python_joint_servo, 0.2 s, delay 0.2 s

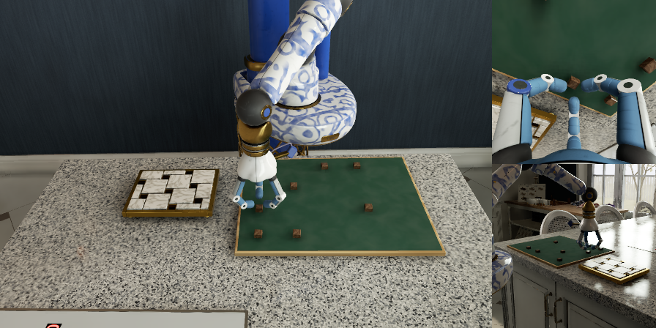R joints 3 48 -47 93 41 57 -41, 475 -286 35, 1 0 -100, 92 -38 0, 25, tips 0 -21 133, 18 10 133, -18 10 133. Torso joints 522. Base. Camera 1227 -547 694, -79 25 -56, 33 94 -5
arm.servo_j([0.053, 0.837, -0.821, 1.630, 0.712, 0.994, -0.720])
arm.gripper.move(0.025)
arm.move_thumb(0.000, -0.021, 0.133)
arm.move_index(0.018, 0.010, 0.133)
arm.move_middle(-0.018, 0.010, 0.133)
torso.move(0.522)
base.move(0.000, 0.000, 0.000)

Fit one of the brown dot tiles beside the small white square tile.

arm.servo_j([0.058, 0.845, -0.812, 1.628, 0.714, 0.986, -0.734])
arm.move_thumb(0.000, -0.021, 0.132)
